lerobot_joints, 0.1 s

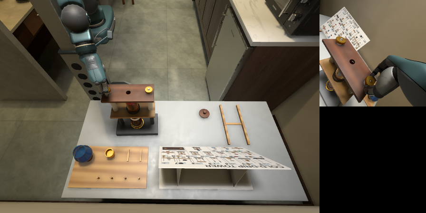R joints 74 16 111 16 0, 228 -522 326, 0 -1 -100, 28 -96 1, 16, tips 15 25 124, 15 67 126, 6 44 70. Torso joints 637. Base. Camera 426 -889 787, 1 53 -85, 100 -2 -1
{"j1.pos": 73.7, "j2.pos": 15.6, "j3.pos": 111.4, "j4.pos": 15.6, "j5.pos": -0.1, "grip.pos": 17, "thumb_x.pos": 14.6, "thumb_y.pos": 24.8, "thumb_z.pos": 124.2, "index_x.pos": 15.2, "index_y.pos": 67.0, "index_z.pos": 125.5, "middle_x.pos": 6.4, "middle_y.pos": 44.3, "middle_z.pos": 69.8, "t1.pos": 636.7, "forward.pos": 0.0, "left.pos": 0.0, "turn_left.pos": 0.0}

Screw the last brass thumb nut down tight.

{"j1.pos": 73.7, "j2.pos": 15.6, "j3.pos": 111.4, "j4.pos": 15.7, "j5.pos": -0.1, "grip.pos": 19, "thumb_x.pos": 8.0, "thumb_y.pos": 24.3, "thumb_z.pos": 123.7, "index_x.pos": 22.3, "index_y.pos": 68.5, "index_z.pos": 125.0, "middle_x.pos": 6.3, "middle_y.pos": 44.3, "middle_z.pos": 69.4, "t1.pos": 636.7, "forward.pos": 0.0, "left.pos": 0.0, "turn_left.pos": 0.0}
